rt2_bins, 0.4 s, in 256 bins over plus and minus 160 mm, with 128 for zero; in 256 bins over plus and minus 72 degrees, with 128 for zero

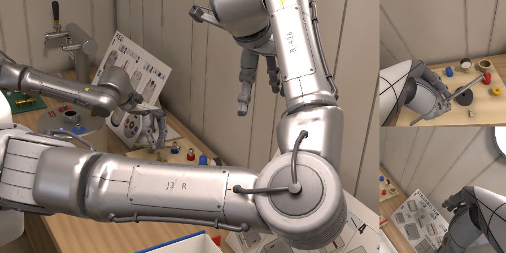R 499 -333 538, 0 0 -100, 100 0 0, 104, tips 9 -10 133, 25 112 135, 7 113 135, -11 113 131. L 721 165 140, -8 -31 -95, -100 -2 10, 3, tips 17 -40 134, 26 -59 136, 7 -59 135, -11 -47 60. Base. Camera -278 -866 980, 65 59 -48, 68 -73 3

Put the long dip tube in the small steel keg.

0 128 128 128 128 128 128 0 128 128 128 128 128 128 128 128 128 128 128 128 120 134 171 109 126 151 254 128 128 128 128 128 128 128 128 129 128 128 128 128 128 128
